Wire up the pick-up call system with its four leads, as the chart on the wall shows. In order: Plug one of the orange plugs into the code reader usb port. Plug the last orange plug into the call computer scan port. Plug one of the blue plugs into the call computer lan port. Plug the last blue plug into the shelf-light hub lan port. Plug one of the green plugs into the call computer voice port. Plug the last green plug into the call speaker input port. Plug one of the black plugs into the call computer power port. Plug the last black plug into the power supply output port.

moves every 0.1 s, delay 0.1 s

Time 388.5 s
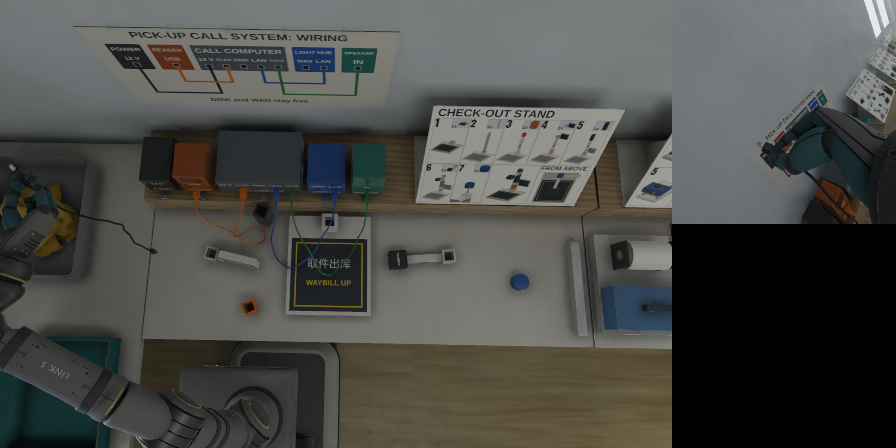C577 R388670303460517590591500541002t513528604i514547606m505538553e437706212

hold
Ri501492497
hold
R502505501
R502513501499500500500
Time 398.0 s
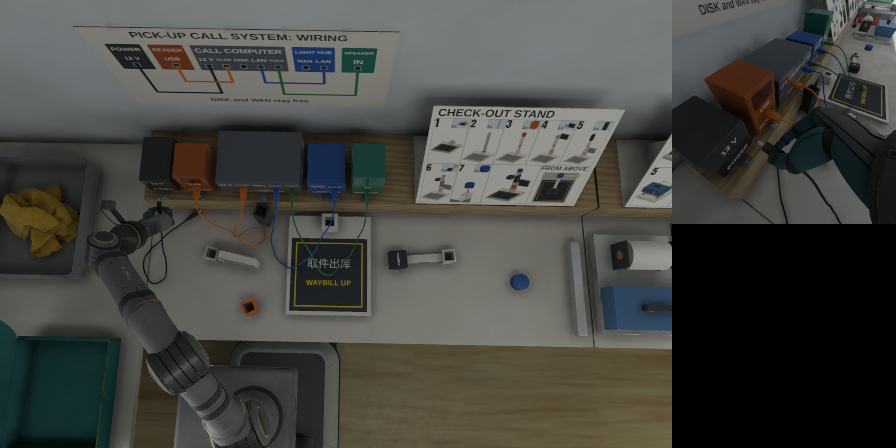C577 R397782321472577558596526512002t513528604i514547605m506538553e435718235

R533453488507489486500t501513495i502487495
R537456491507490486500t502515495i503485494
R542460494506491486500
R546467498504497489500i502485493
R551475503502505492500
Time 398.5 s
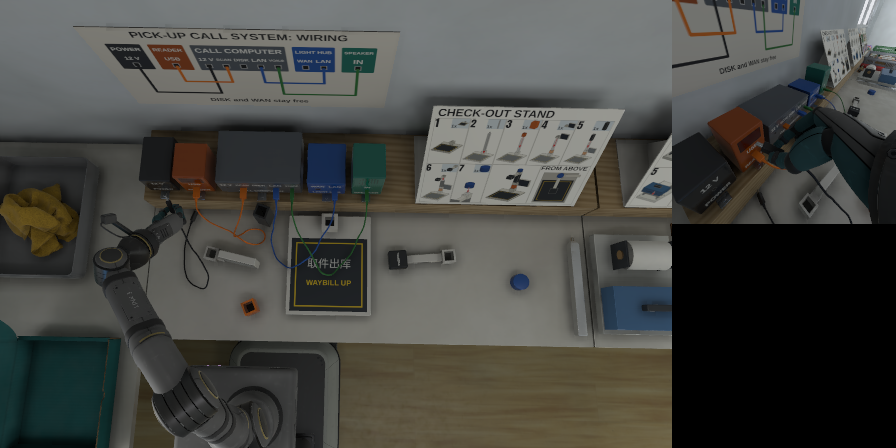C577 R411763317478575562596505528001t513529604i516547605m506538553e443708220

R552485508500511496500t502513496i501487495
R553493512499515498500t501508497i501493497
R549499514498515499500t501507498i501494498
R543503513498513500500
R529503509499509500500m500500501
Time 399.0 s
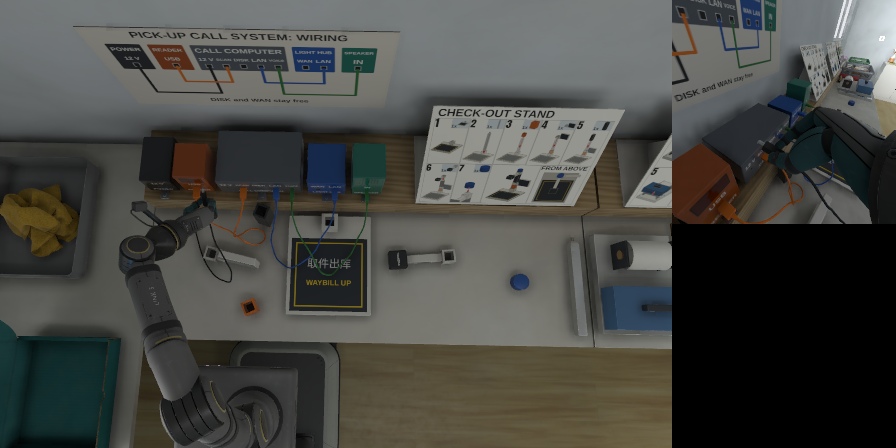C577 R432759320491577564599500513002t514528604i513547605m506538553e446706217

Rt501507498
hold
hold
hold
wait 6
R499512501496502500500
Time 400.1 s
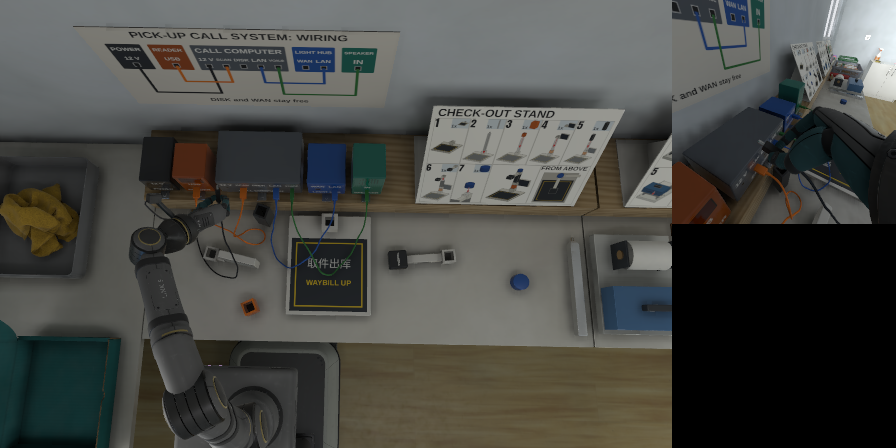C577 R437759322495577564600500507002t514528604i513548605m506538553e447707219

R497526502492503499500
R495539503488505499500
R494546503486505499500
R494548502486506500500
R494549502485506501500e494522534
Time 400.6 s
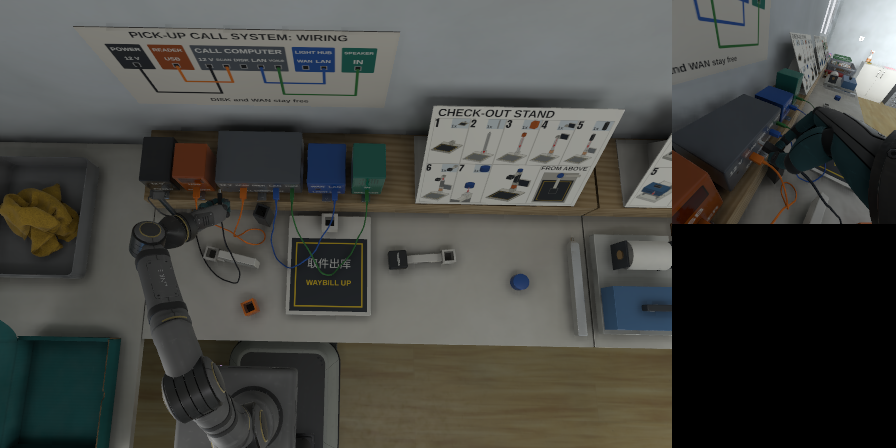C577 R436770322499583555600500503002t514528604i513548605m506538553e445710226

R495548505486506501500
R496546510487505501500
R497538516491503500500t500507498i501492498
R499528519i501493498
R500517515t500508498i501491497
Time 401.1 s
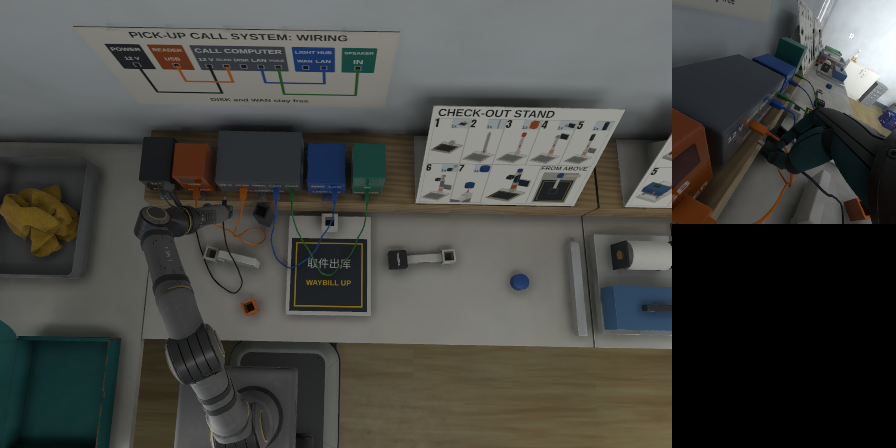C577 R434789325502592539600500495002t514528604i513548605m506538553e441720240

R501508509t501510497i502489496
Rt501508498i502491497m500500499
Rt500507498i501493498
hold
hold
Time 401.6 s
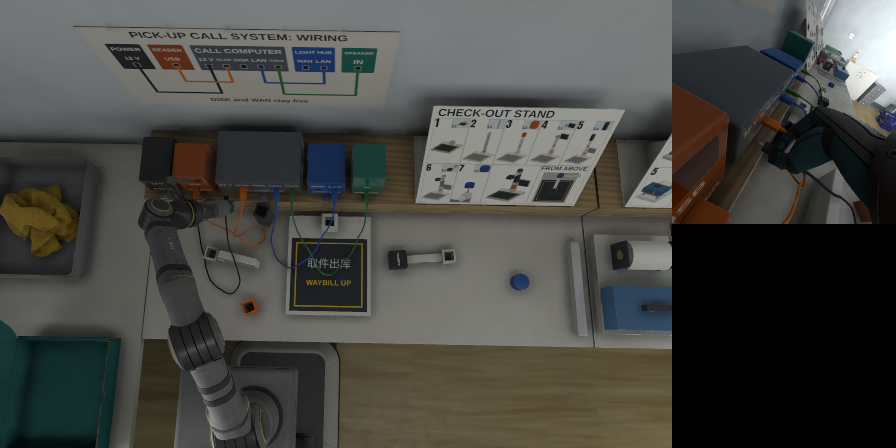C577 R434794328502593537600500495002t513528604i514547606m506538553e440725244

Rt501507498i501493497m500500501
hold
hold
hold
hold
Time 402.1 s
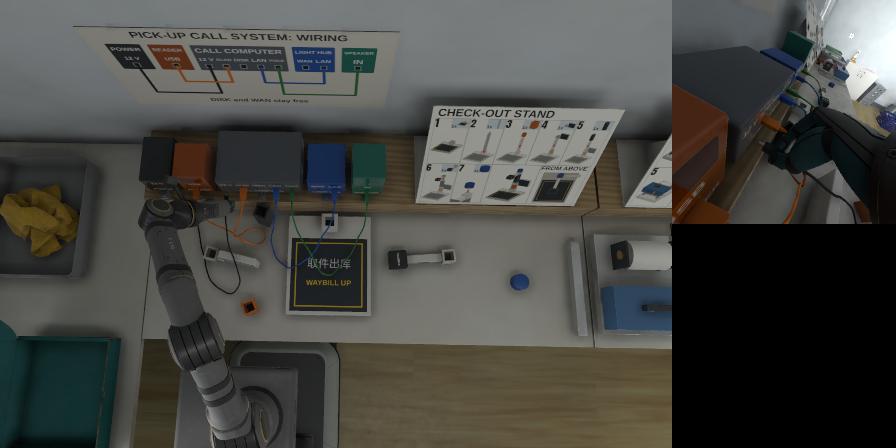C577 R434793328502593538600500495002t513528604i513547605m506538553e440725244

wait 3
R501499505499500500500
R501499509498499500500
R501500511
R502501510
R501500507
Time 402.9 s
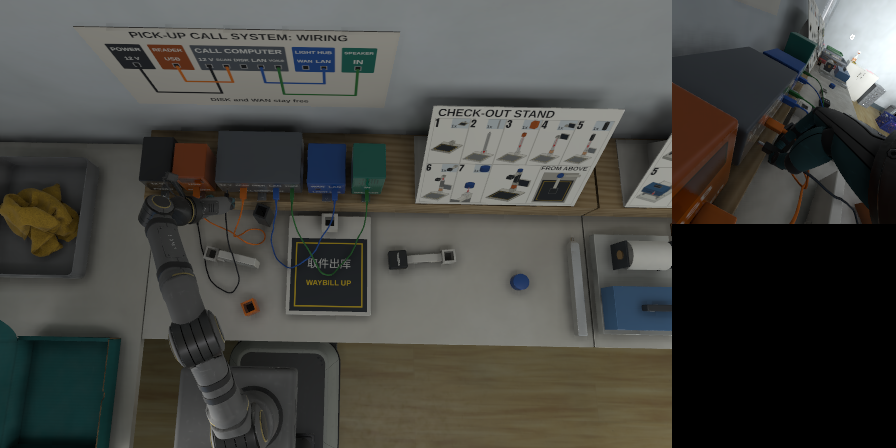C577 R434793331502593536600500496002t513528604i513547605m506538554e440726246

R501500506
R500500505
R500499505
Rt502508497i501492497m500500499
R500500503t503510497i502490497
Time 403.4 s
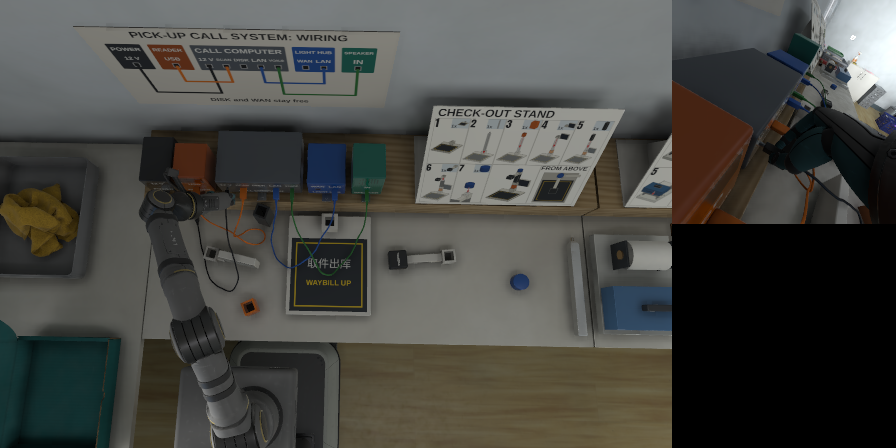C577 R434793333502593536600500496002t512528604i513548605m506538554e440729247

Rt503511496i502488495
Rt503513496i503486495
R500500502500500501500t503514495i503485494
Rt503516494i503483493
R500500502
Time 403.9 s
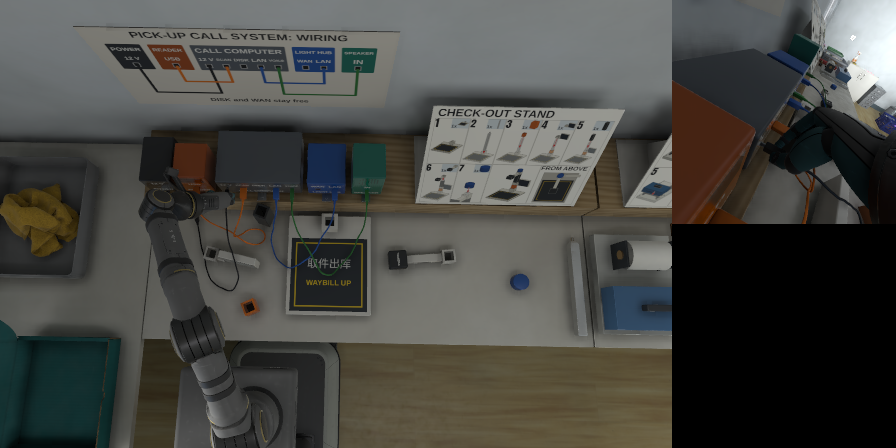C577 R434793333502593536600500496000t513530604i515548606m506538553e439729247

hold
hold
R501500500
R501500498
R502501496
R503502495
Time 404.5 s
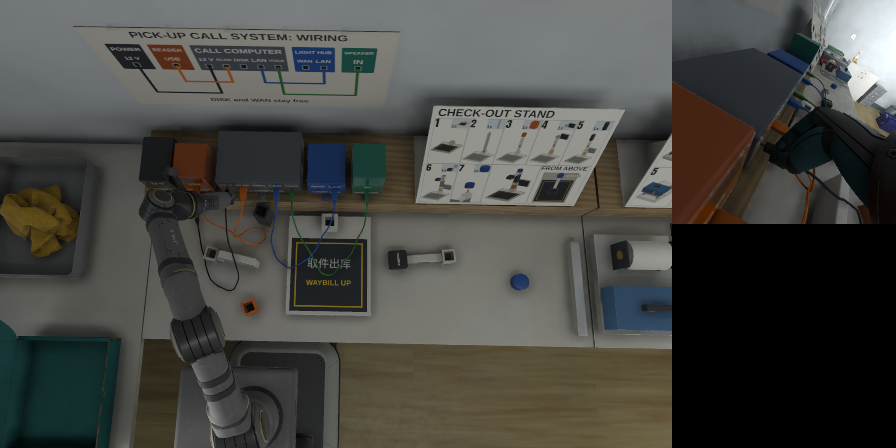C577 R434793333501593536600500496000t513530604i513548605m506538553e440729247

R504502497t502510497i502488496
R503501499t502506498i501492497
R502501501
R500500503i501492497
R500500504
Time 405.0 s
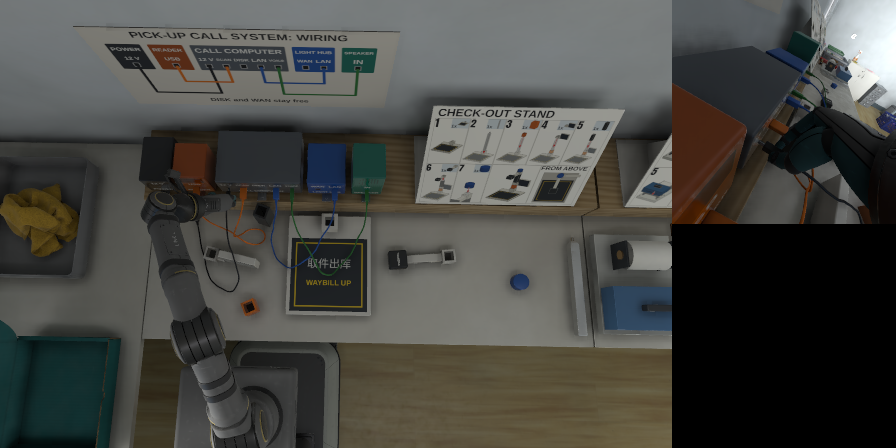C577 R434794332501593536600500496002t514528604i513547605m506538553e440728246

R500499505
R500499505t501509498i501491497
Rt502511497i502489496
Rt502512496i502487495
Rt503514495i503485494
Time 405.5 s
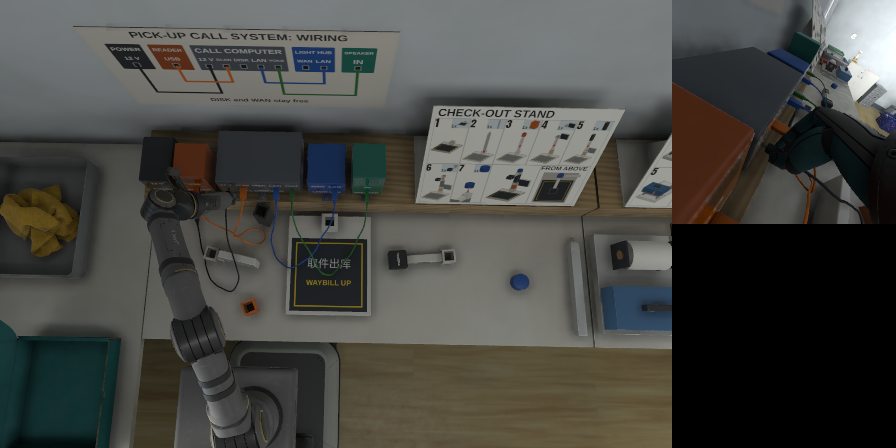C577 R434794333501593536600500496001t513529604i513548605m506538553e440729247

Rt503515494i503484493
Ri503484493
R500501502500500500500
R500501501
R501500499
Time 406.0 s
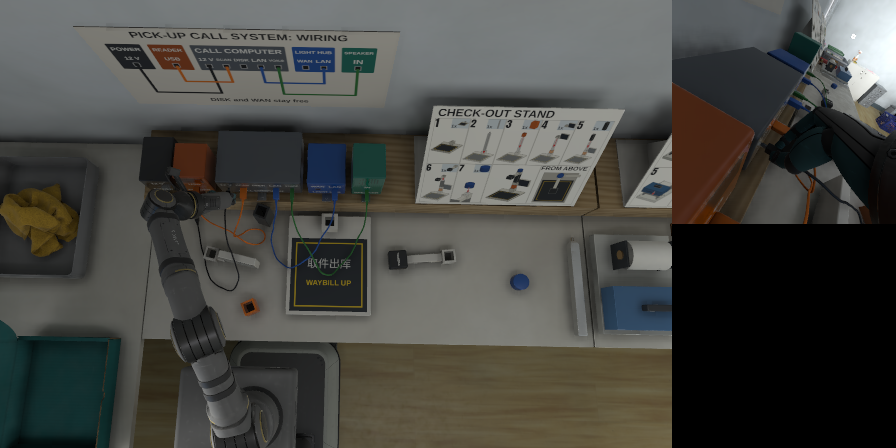C577 R434794333501593536600500496000t513530604i514547605m506538553e440729247

R501500497
R500499496
R499499496
Rt501510497i501490496
R500499500t500507499i500493498
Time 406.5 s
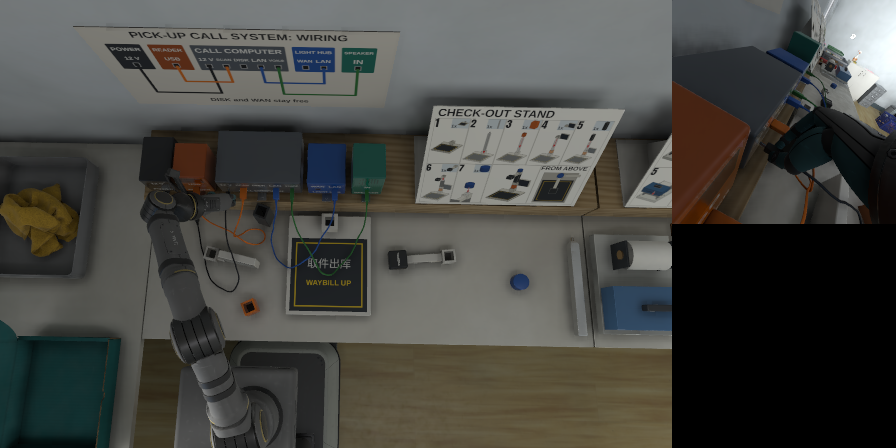C577 R434794332501593536600500496001t514529604i514547605m506538553e440728247

R501499502i501493498
R500499504t500507498
R500499504
R499500504
R500500503
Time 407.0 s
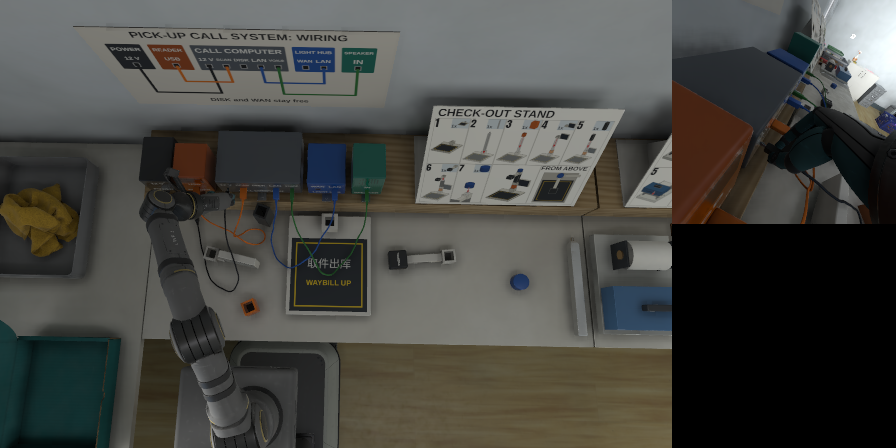C577 R434794333501593536600500496002t514528604i513548606m506538553e440729247

hold
Rt502508497i502491496
R501500501t502510497i502489496
Rt502512496i502488495
Rt502515495i502485494
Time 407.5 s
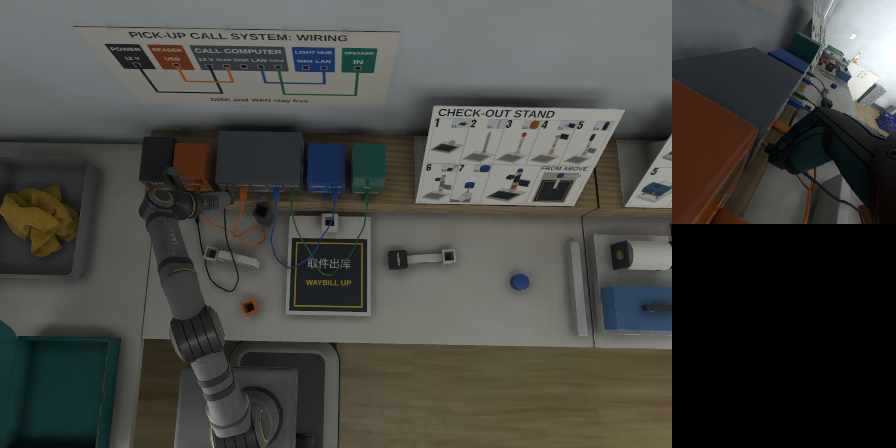C577 R433794333501593536600500496002t513529604i514547605m506538553e439729248

R501500502499498500500t503525489i505475487m500500501
R500500503498496500500t505536478i508465475
R499500506498495500500t506537478i509465475
R497500509t506536478i509464474
R496501510m500500499
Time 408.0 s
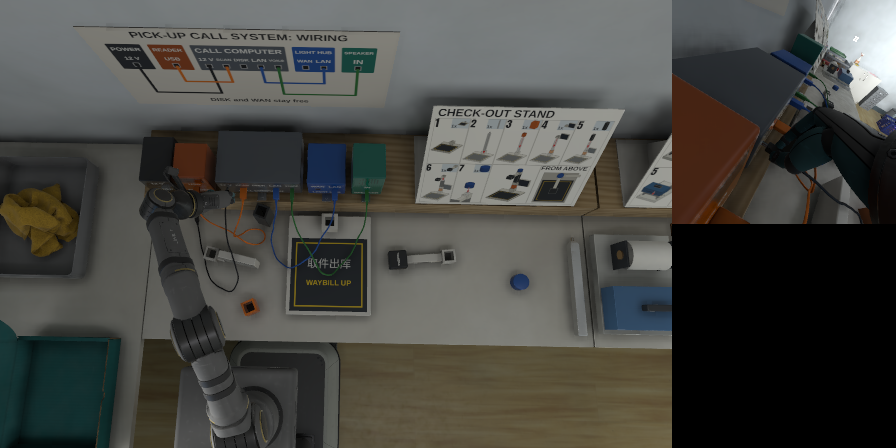C577 R433794334501594534600500499000t513530604i514547605m506538553e440729248

R495501511
R495502511
R495502512
R496502512
Rt505532480i509460473
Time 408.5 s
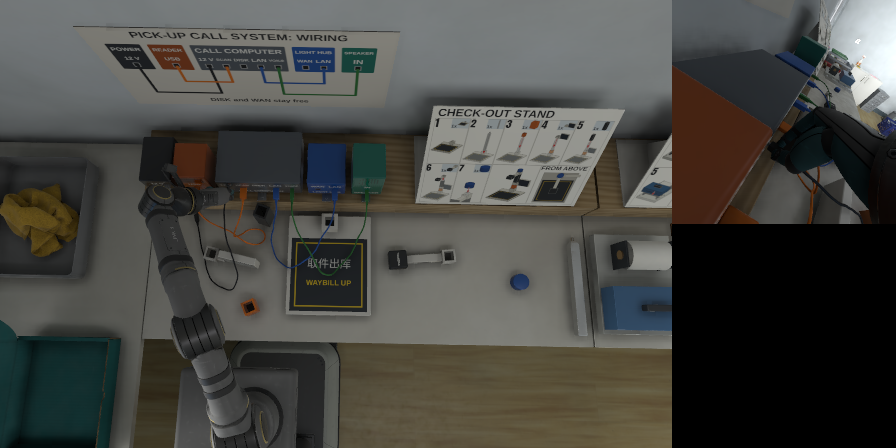C577 R433794335501594533600500499000t512533603i513550606m506538553e438732249

R499501506
R502500504
R504500501
R505500499
hold
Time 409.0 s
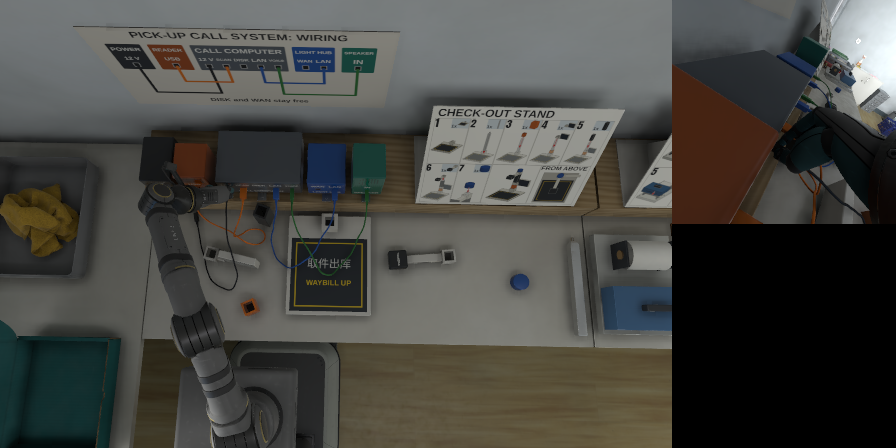C577 R432794336500594534600500500000t511536602i513552606m506538553e439732250

R504500500
hold
hold
R503500500
R503500499
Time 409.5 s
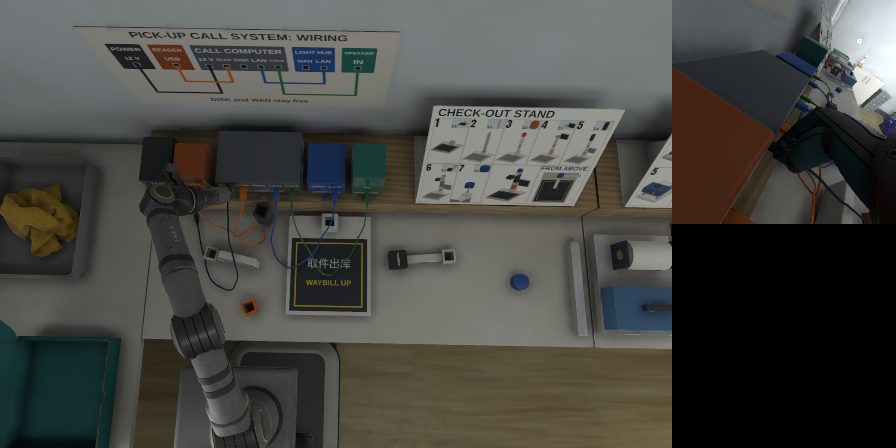C577 R433794336500594534600500500000t511536602i513552606m506538552e439731249

hold
R502500499
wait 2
Rt503517492i504476490
R503500500t499500500i500499500
R502499500t500499500i500501500
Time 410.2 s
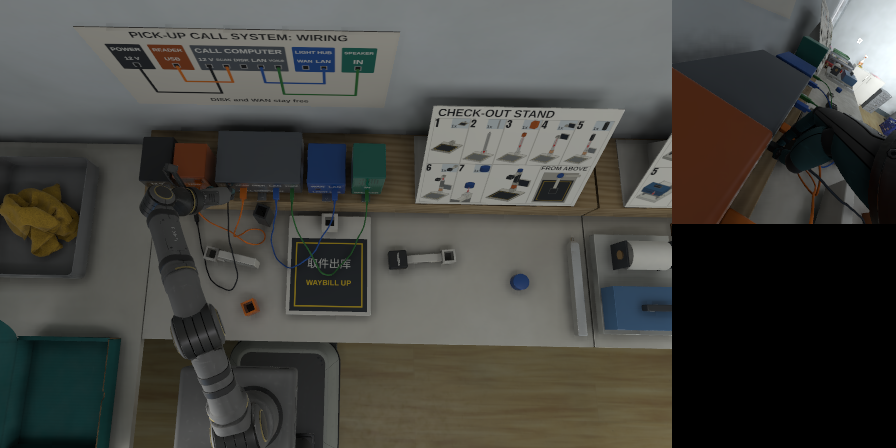C577 R433794336500594534600500500000t512535602i513551606m506538552e439730248

R502497499i500502500
R500490493t500500499i500502499
R496481484t500499499i500503499
R484474472503498500500t501491500i500507499m500499504
R470473462505497500500t501489502i500506500m500500505e500468471
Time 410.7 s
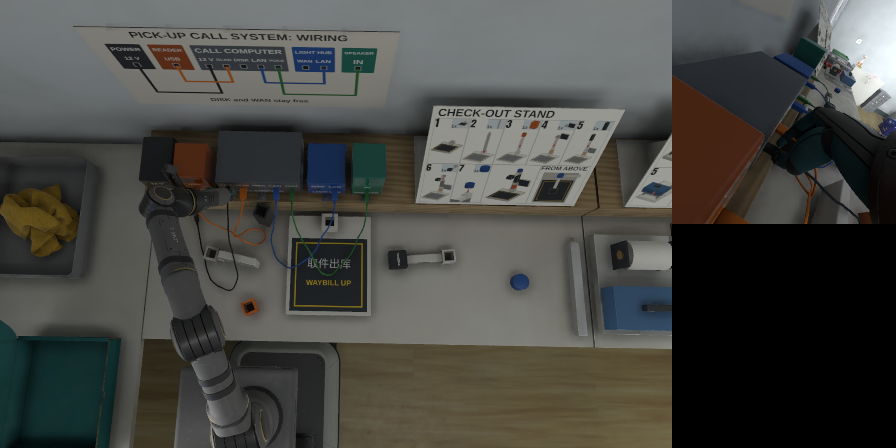C577 R433791334500594534600500500002t512532602i513554606m506538552e440728247

R457479457507496500500i500503500m500500506
R449488457507495500500m500500505
R444505463506493501500t500498501m500500504
R445522470504492501500m499500503
R454541479502491501500t500499500
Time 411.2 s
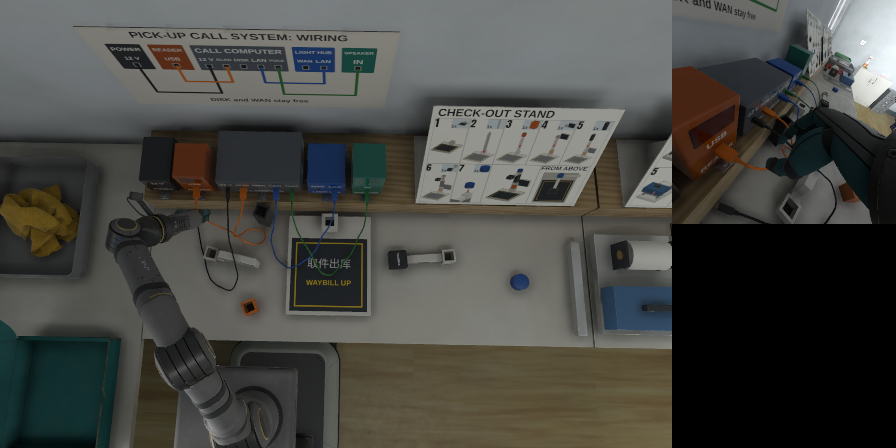C577 R417784319498591542600500506015t512521604i513559606m506537560e437718236

R466554488502491500500m500500501
R486561496504492501500i499499500
R502563501505494501500
R513555504505495502500
R516545505504497501500e499513512
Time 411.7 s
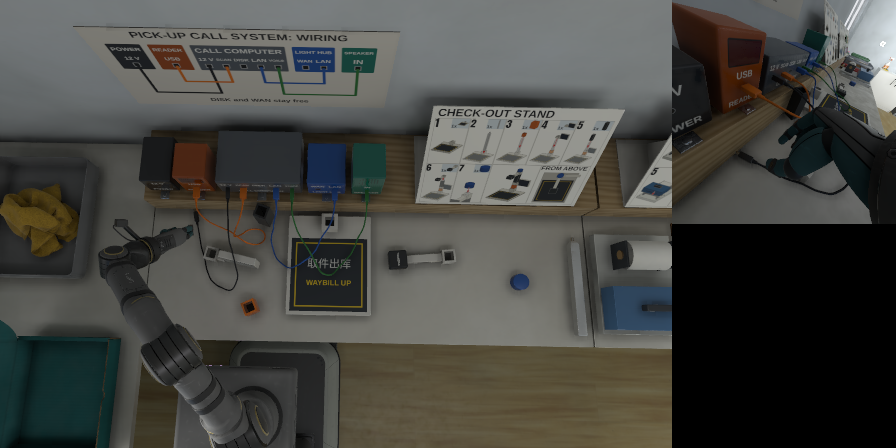C577 R404805314492589546598500518015t512520604i513559606m505537562e430723239

R512528504503498501500
hold
R503504500
hold
hold
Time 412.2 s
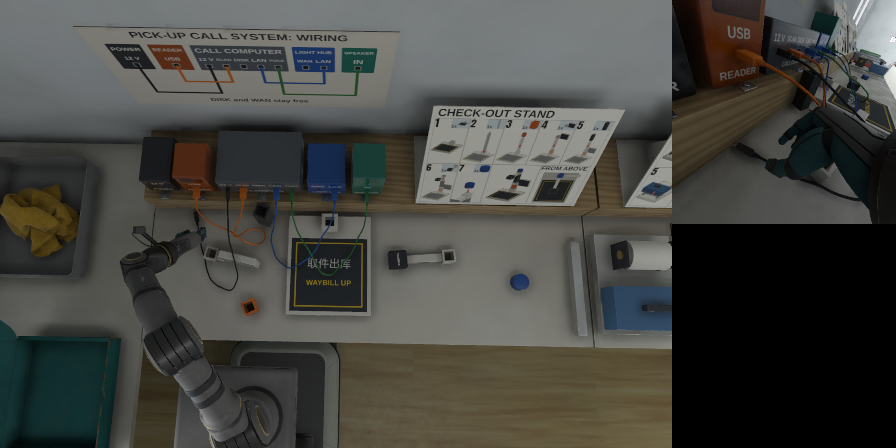C577 R408817315490587549598500520015t512520604i512559606m506537562e429727242

hold
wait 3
R499507511
R497514521499501500500
R496519528
R496519527499501500500
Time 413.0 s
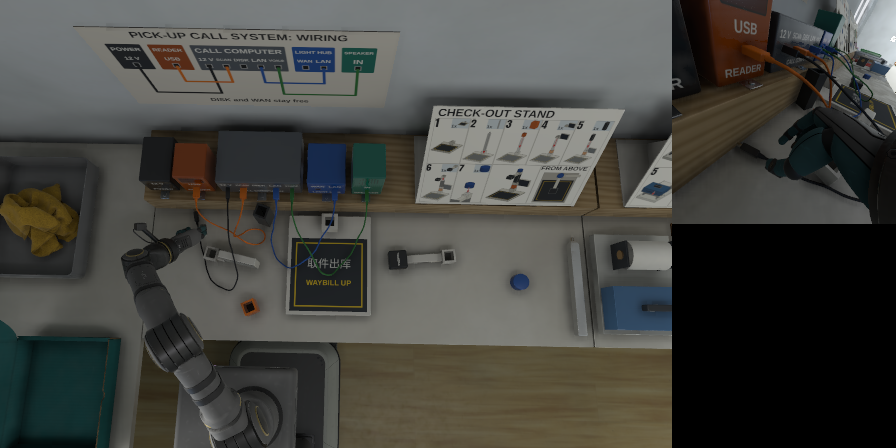C577 R407819319490587549598500520015t512520604i512559606m506537562e429729244

R497517522
R498515516
R499510509500500500500
hold
R500501501
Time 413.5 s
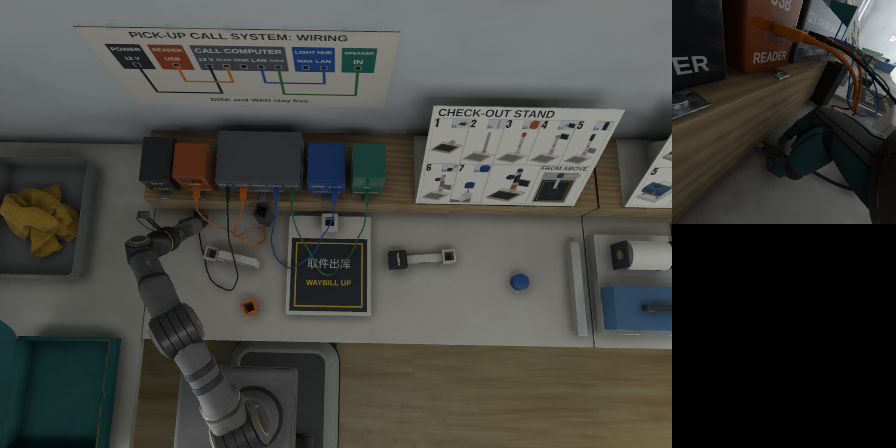C577 R406825326491587548598500519015t512520604i512559606m506537562e426739249

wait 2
Rt500502501i500496500
Rt500504501i500494500
Rt500504500i500493500
Rt500506500i501493500
Rt500506500i501493500
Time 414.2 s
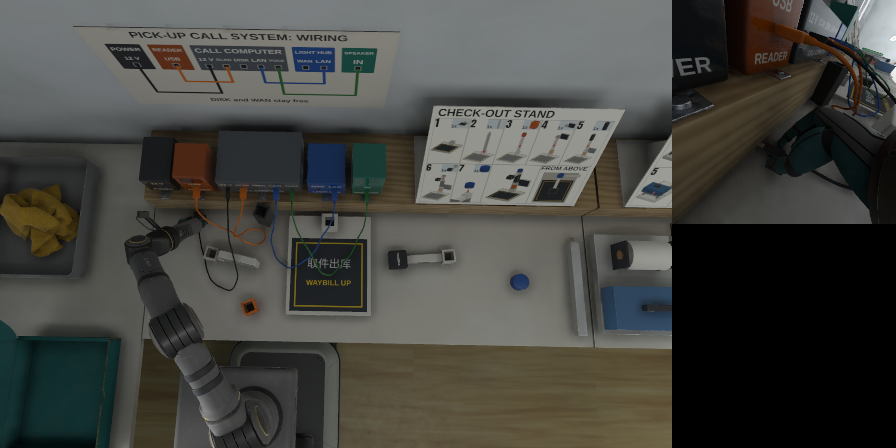C577 R406825326491587548598500519011t513522605i513554606m506537562e426739249

Rt500506500i501493500
Rt499507499i501493499
Rt499503499i500496499
Rt499509497i501491497m500500499
Rt500515495i502486494m500500497
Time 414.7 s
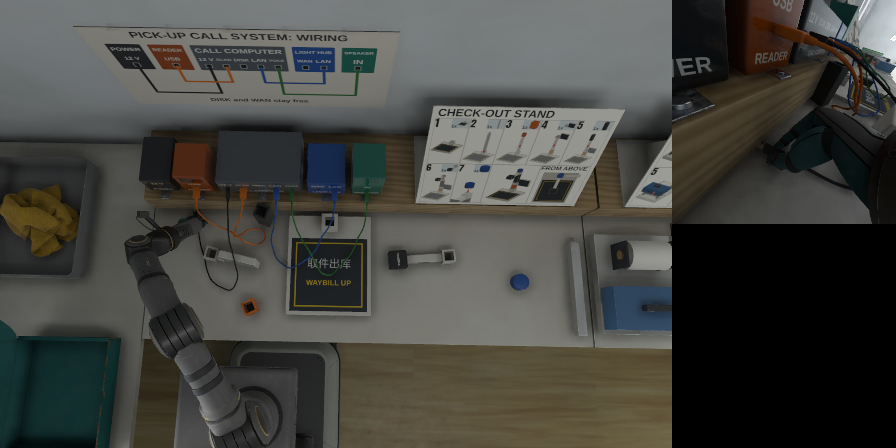C577 R405825326491587548598500519003t514527605i513547606m506537562e426739249

Rt501519493i503483492
Rm500500497
Rm500500497
Ri501483493
Rm500500497
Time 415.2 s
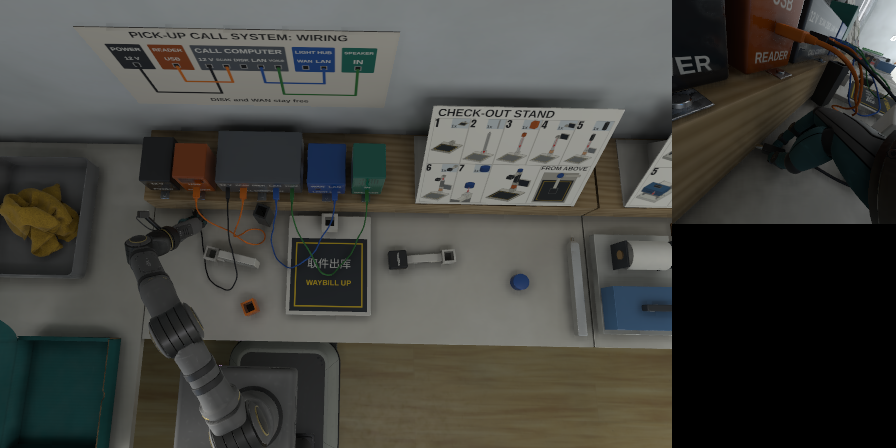C577 R406825326491587548598500519000t514529604i517546606m506537558e426739249

hold
hold
R501499499m500500498
R499490494
R496478488499499500500
R486462484498494500500t501512496i503487495m500501499
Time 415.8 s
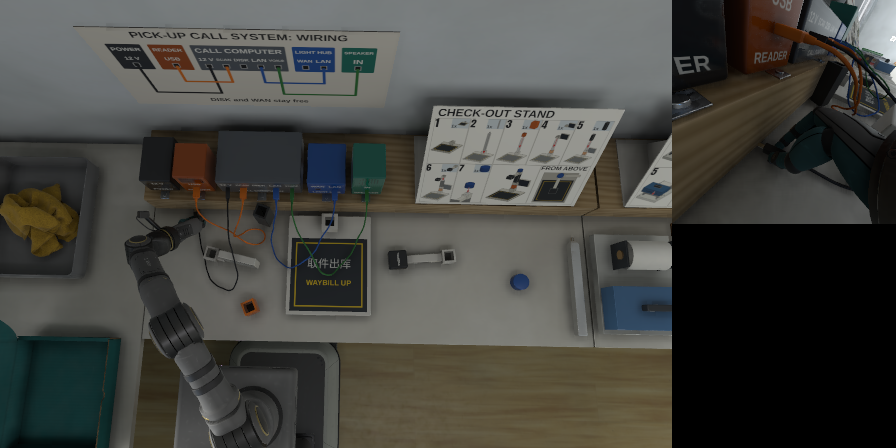C577 R406825326491587548598500519001t514529604i513546606m506537554e426739249

R477453484496490500500t501510497i502489496m500501499
R473453489496491502500t501509497i502490496
R475458494497495505500t501511497i501488495
R482468499498501510500t501508498i501491497
R488475501499507514500
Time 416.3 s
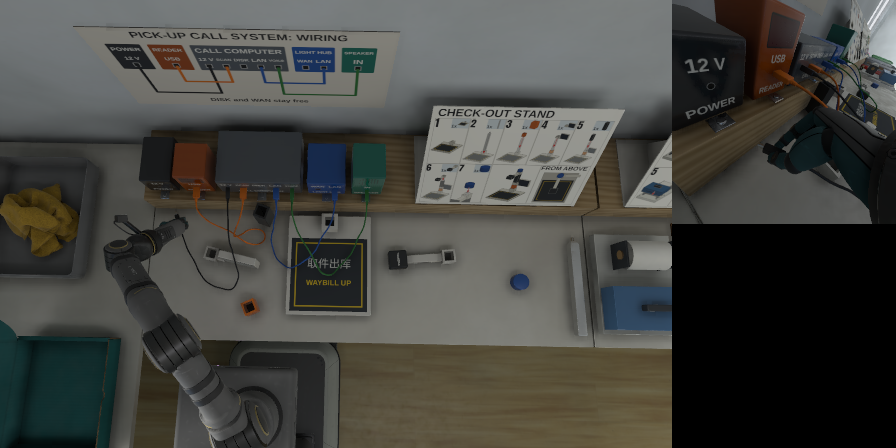C577 R397809320485589544596502528002t514528605i514547606m506538553e428729243

R494481503499511517500
R495483504498512519500
R496483505497512519500
R497483506496512520500e515498504
R497484508495512520500e516500506
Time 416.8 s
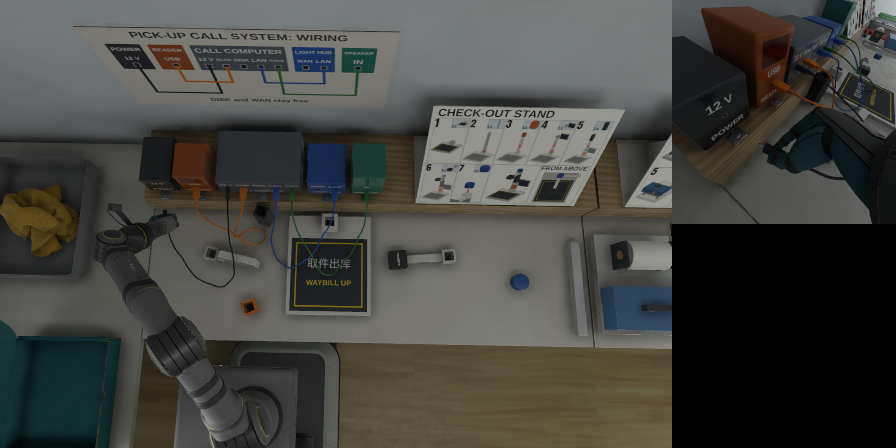C577 R393800321471585545596524515002t514528605i513547606m506538553e432726242

R498485510494511519500
R497487517495508515500
R498490522496505510500
R499494519
Rt501510497i502489496
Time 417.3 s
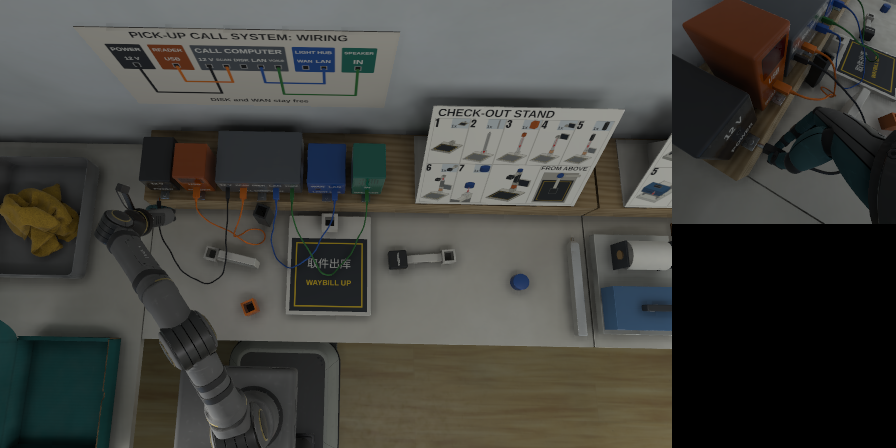C577 R391794326458579544588547500002t514528605i513547606m506538553e436727245

Rt501512496i502487495
R501499501t501509498i502491497
hold
hold
hold
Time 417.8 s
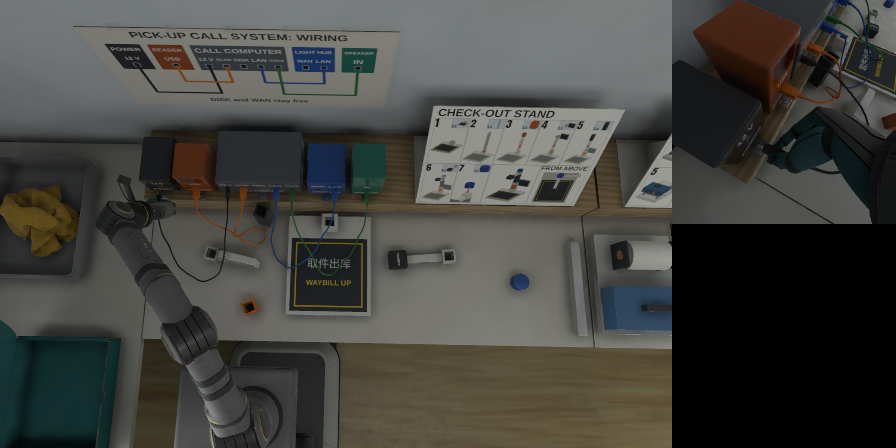C577 R391794329457579543588548499002t514528605i514547606m506538553e435730247

hold
hold
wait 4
R501500502500503503500
R501500504499506505500
R501501506499509508500
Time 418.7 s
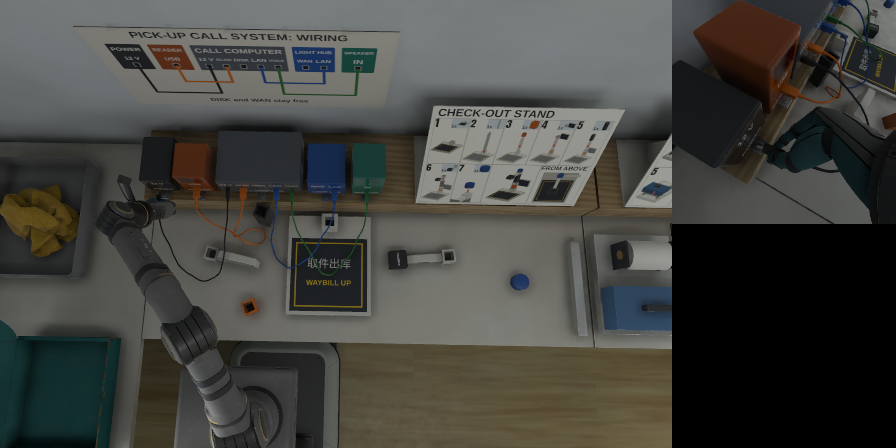C577 R391794329457579544587548499002t514528605i515547606m506538553e435730247

R501501506499510508500
R501501506499507506500t502508498i500491497m500499501
R501501506
R500501506
R500500506
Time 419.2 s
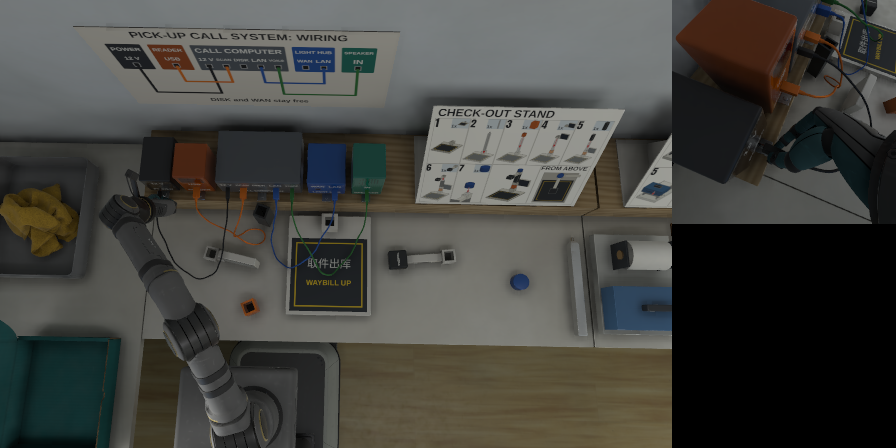C577 R391794332455576547582556489002t514528605i514547606m506537553e436732248

R500499505
R500498505
Rt502510497i502490496
Rt502511496i502488495
Rt502513496i502487495m500501499
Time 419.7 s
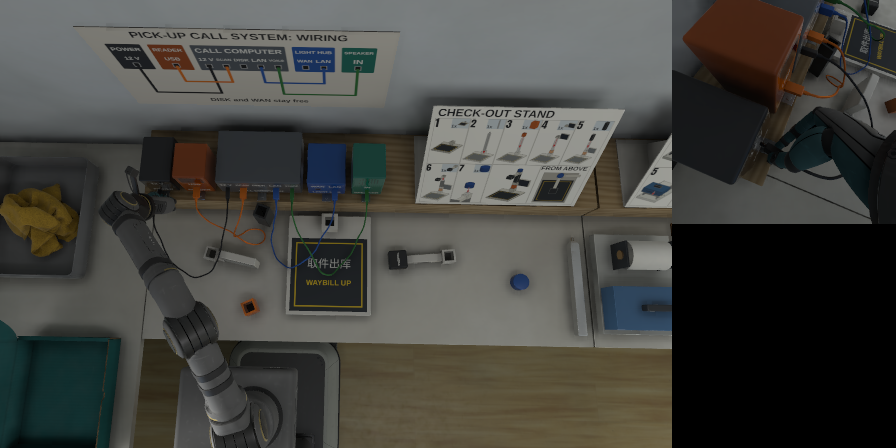C577 R390794333455576547582556489002t514528605i513547606m506537554e435734249

Rt502514495i502486494
Rt502515495i503484494
Rt503516494i503483493
R502500500
R502500497
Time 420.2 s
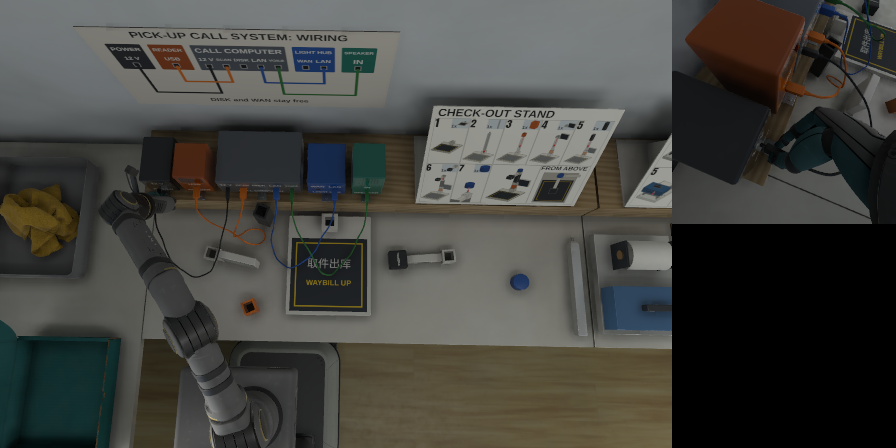C577 R390794334455576547582556489001t513529605i516547606m506538553e435734250

R502500495502498501500
R502500494505494500500
R502499495506492500500t502510497i498486494
Rt501506498i497491496
R501499499502496500500t502507498
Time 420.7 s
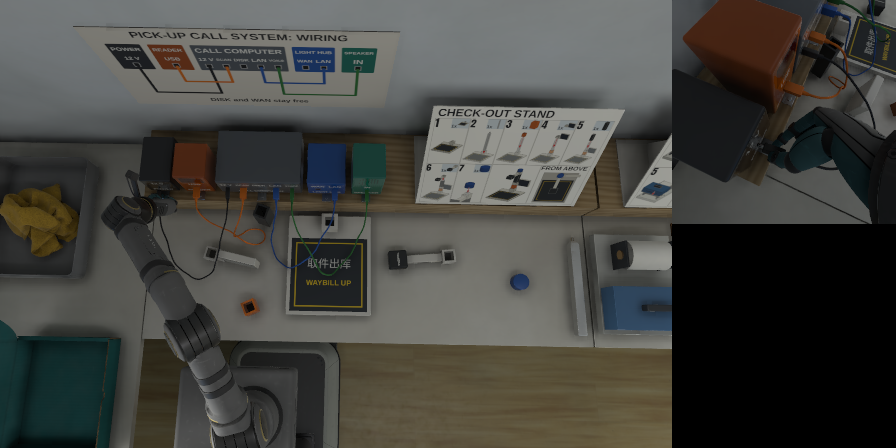C577 R390794332453574548582556495001t514529604i516547606m506538553e437730248

Ri501492497m500500501
hold
hold
hold
hold
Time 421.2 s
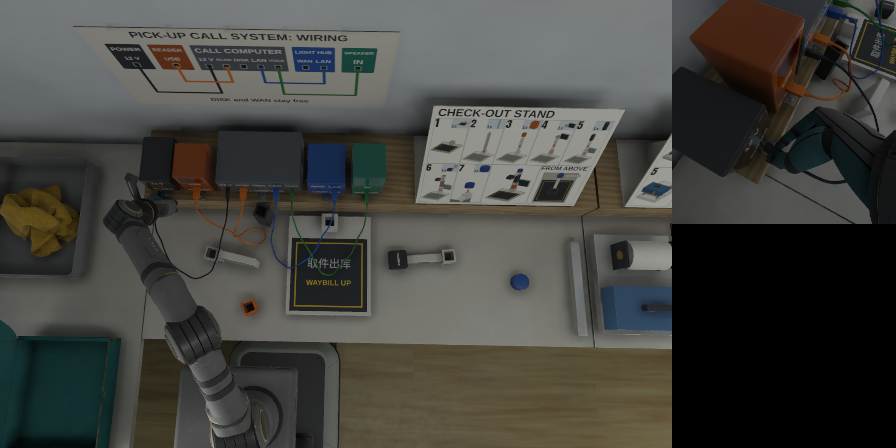C577 R390794332451573548583556499002t515528605i513547606m506538554e437729247

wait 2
R502500500504495500500
R503501501508490500500
R503501501508490500500
R502501501
R502501502t500508498
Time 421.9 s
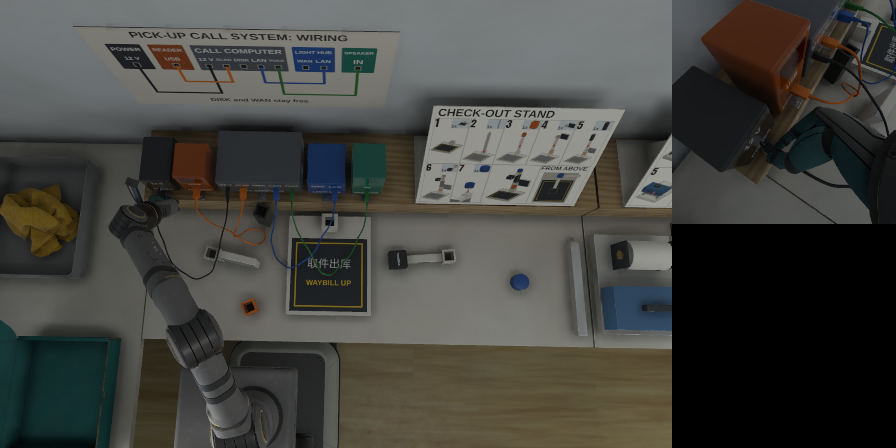C577 R391795332447570548582556510002t515528605i513547606m506538554e439726245

R502500503
R501500504
R501499505
R500499505
R500499505
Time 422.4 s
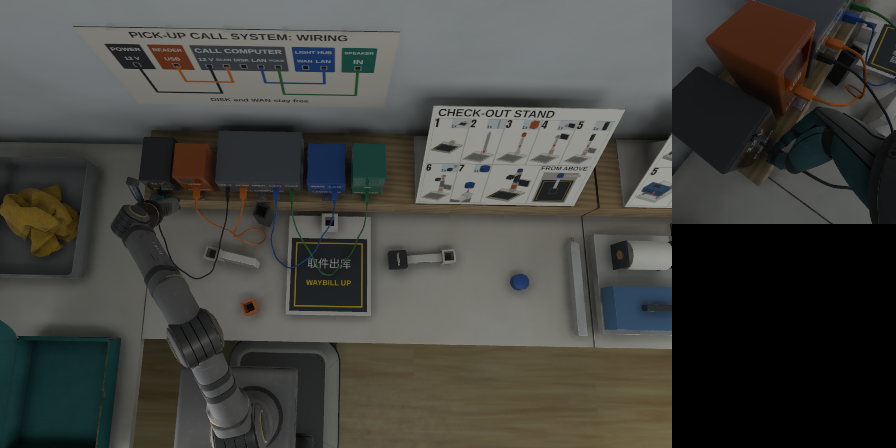C577 R391795333446569548582556511003t514527605i513547606m506538554e439727246

Rt501509497i502491497
Rt501511497i502489496
Rt502512497i502488496m500500499
Rt502513496i502486495
Rt503514496i503484494
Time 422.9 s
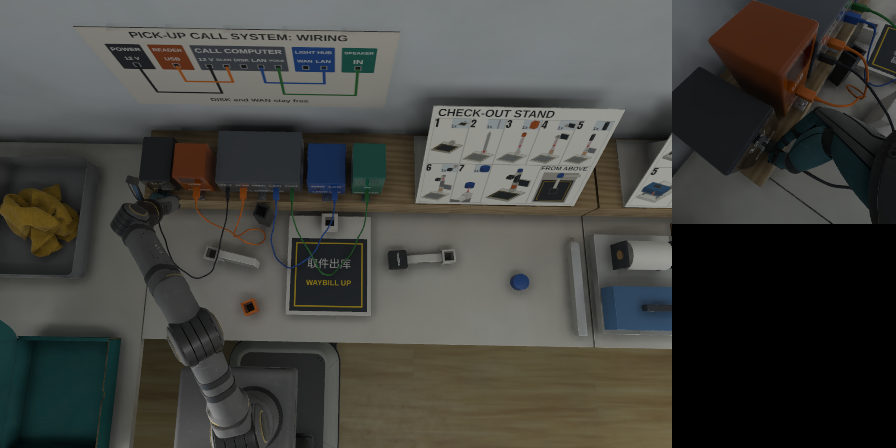C577 R391795334446570548582556511002t513528605i513547606m506538553e439727246

Rt502515495i503483493
R500498503t504525489i505473486m500500501
R499497504t505536479i506463473
R497497506t506538477i507461470
R496498509m500500499
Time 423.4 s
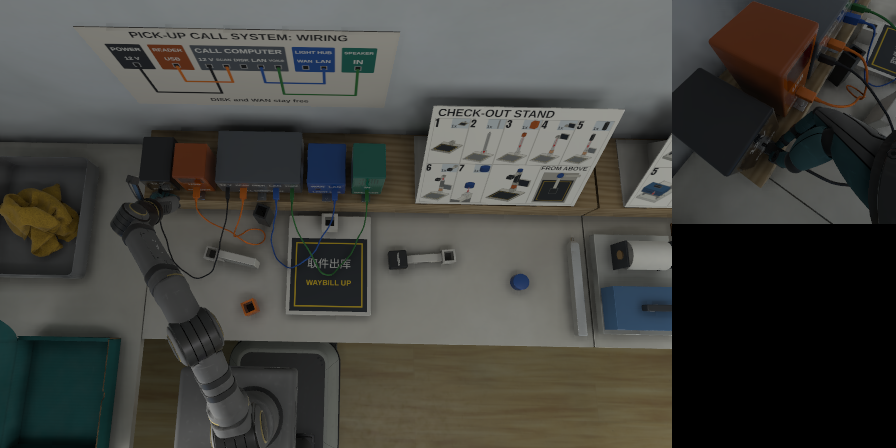C577 R391795334447570548582556510000t513530604i514547606m506538554e439728246

R496498511i510461471
R495497512
R495497513
R495497514t506536477i510460471
R496498511
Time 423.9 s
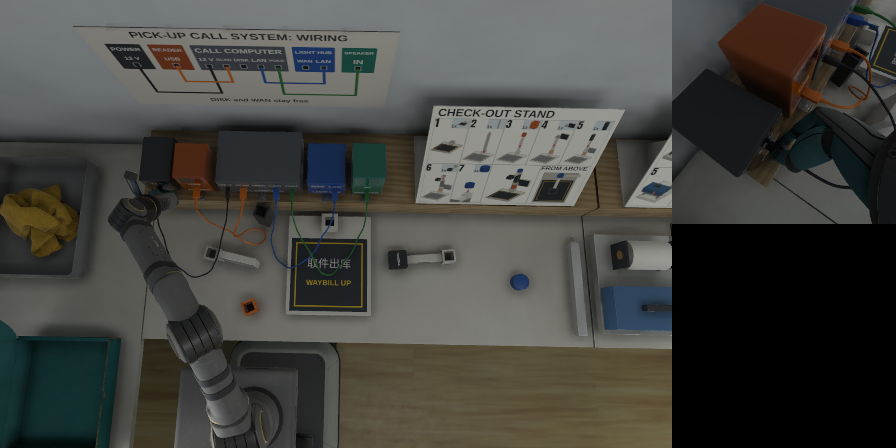C577 R390794336447570548582556510000t513533603i513550606m506538553e438730248

R497499511
R500500509
R502501506
R504502503
R504502502
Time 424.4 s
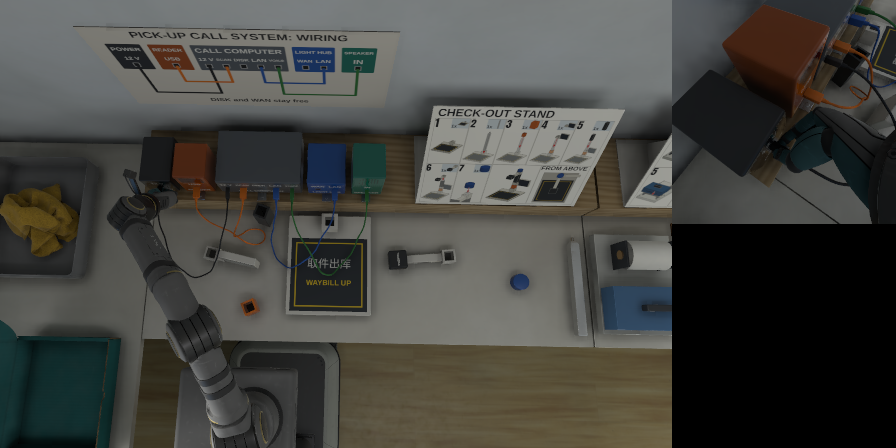C577 R389794337447570548582556510000t511536602i513552607m506538553e437731248

R504502501
R504502502
hold
hold
hold
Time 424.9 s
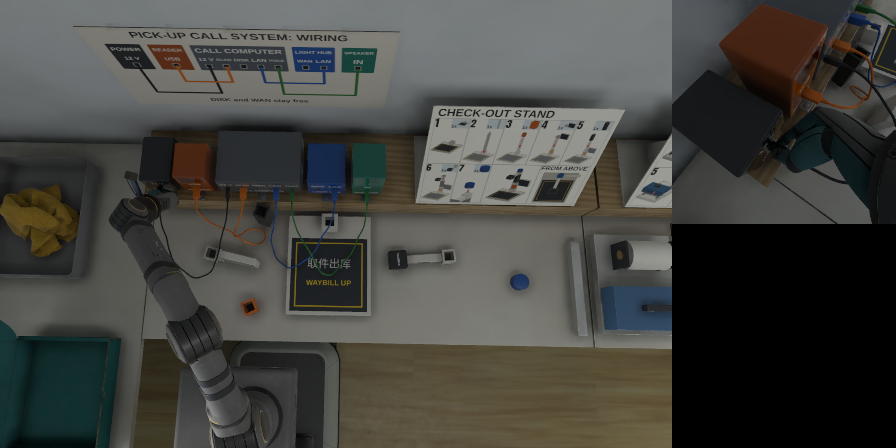C577 R390794336446569548582556511000t512535602i513551607m506538553e438729247

R503501500
R503501498
R503501498
Rt505532479
hold
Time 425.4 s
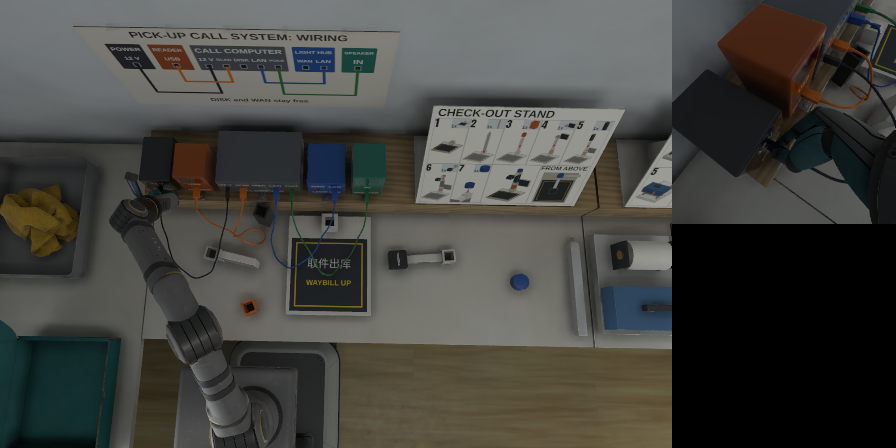C577 R390794336446569548582556511000t513535602i513551607m506538553e438729247

hold
Rt502518492i504475490
Rt501500500i500499500
R502500500t501500500i499501500
R502498499t501500499i499502499
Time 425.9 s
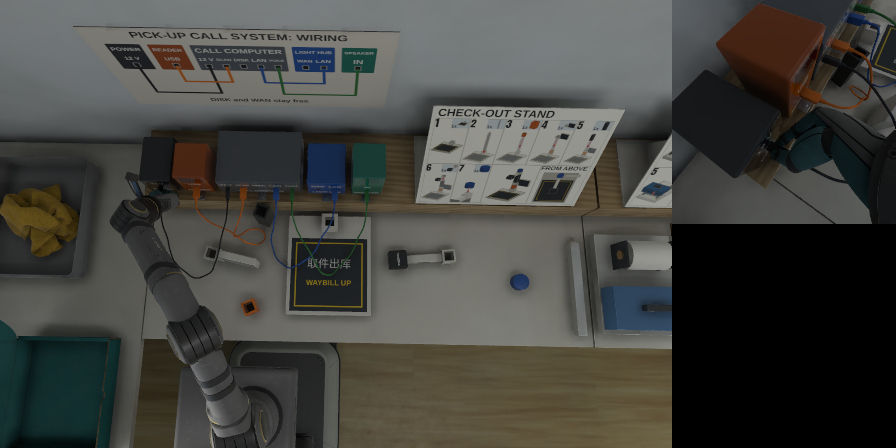C577 R390794336446569548582556511000t512532603i513552607m506538553e438729247

R505490493t500500499i499502499
R508482484501500499500t500499499i500503499e511481487
R510475473504498495500t500491500i500508499m500499504
R510474464508495489500t500489501m500499503
R508474459511493484500t500491502i500504500m500499506
